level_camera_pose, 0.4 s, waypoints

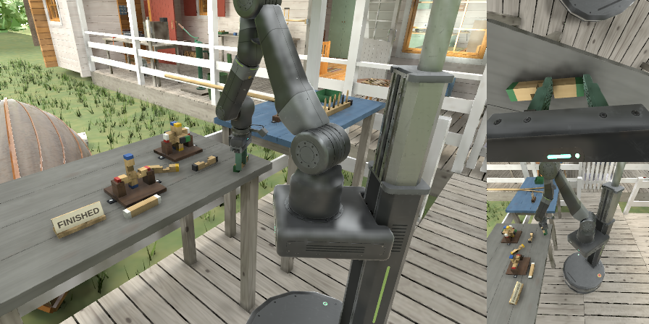R -6 538 1086, 0 100 0, -33 0 -94, 46. Base. Camera 1404, 0 44 90, 100 0 0
R499634521500600500467500406046 B500500500

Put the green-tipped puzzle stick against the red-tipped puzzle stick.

R491626517500600500483500401036
